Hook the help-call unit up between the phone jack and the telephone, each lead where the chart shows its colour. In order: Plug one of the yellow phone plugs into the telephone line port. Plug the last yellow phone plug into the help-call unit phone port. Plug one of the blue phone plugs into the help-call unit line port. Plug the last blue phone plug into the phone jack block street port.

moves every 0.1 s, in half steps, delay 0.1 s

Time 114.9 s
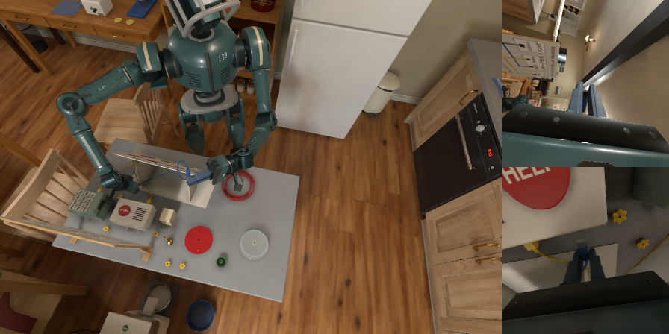C561 R372776366505598522402500522015e343675407 L457676330419479445522403505010e524716426

hold
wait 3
L500500500500500502500
hold
hold
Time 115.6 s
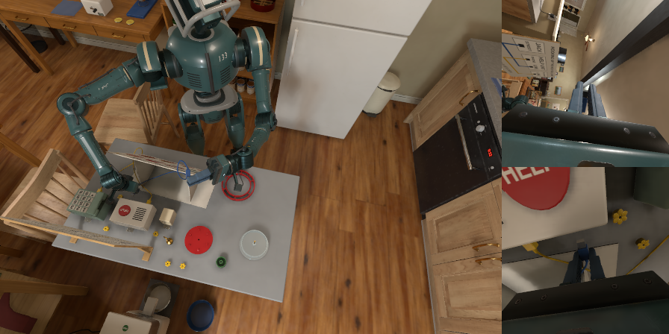C561 R372776366505598522402500522015e343675406 L457676330419478445523403505010e524716426

hold
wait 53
R499506492
R498512484500498500500
R497514477
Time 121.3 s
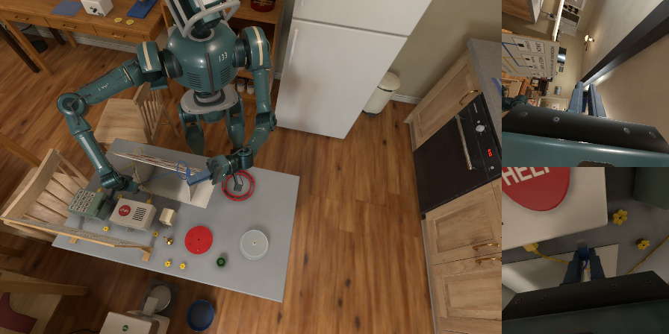C561 R372776365505598522402500522015e343676406 L457676330419478445523403505010e524716426

R497512475500498500500
R496506479
R496502481
R496500481
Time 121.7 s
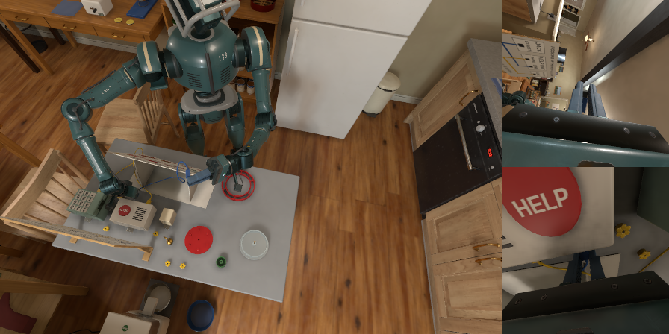C561 R371779360504597522402500521015e347678402 L457676330419478445523403505010e524716426

R494500481
R493500477
R493500477
R491500475
